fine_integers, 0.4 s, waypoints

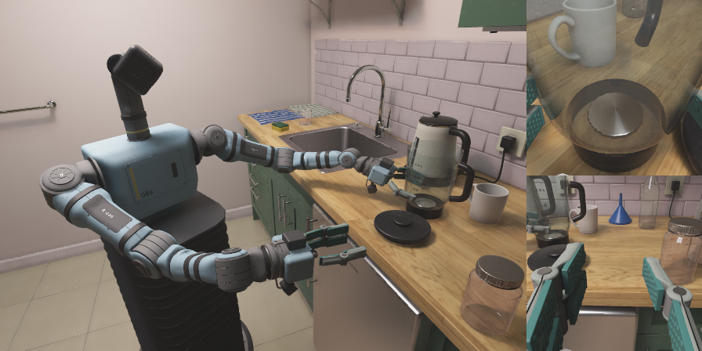R 609 150 150, 40 91 -7, 92 -40 0, 51. L 563 602 68, 94 21 -28, 22 -98 0, 118. Camera 877 -283 545, -69 58 -43, 67 74 -7
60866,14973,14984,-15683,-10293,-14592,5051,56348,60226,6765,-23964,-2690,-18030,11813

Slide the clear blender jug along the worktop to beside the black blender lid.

60864,14930,14987,-15670,-10293,-14590,5050,57536,60686,6840,-24400,-1645,-18490,10900
